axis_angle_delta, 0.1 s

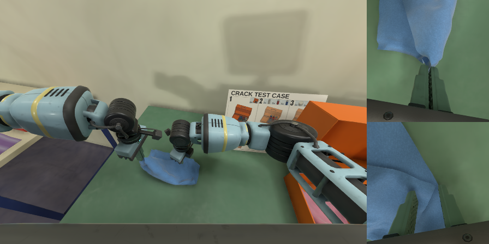R 445 0 27, 11 -4 -99, 84 -53 12, 30. L 391 165 130, 0 1 -100, -97 25 1, 2. Base. Head 0 44. Camera 148 0 550, 72 0 -70, 0 -100 0

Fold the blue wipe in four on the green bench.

right position: 0.3 0.0 -0.5; rotation: 0.39 -0.92 0.07 0.1
left position: 0.0 0.0 0.0; gripper: 0.0
base: 0.0 0.0 0.0
head: 0.0 0.1
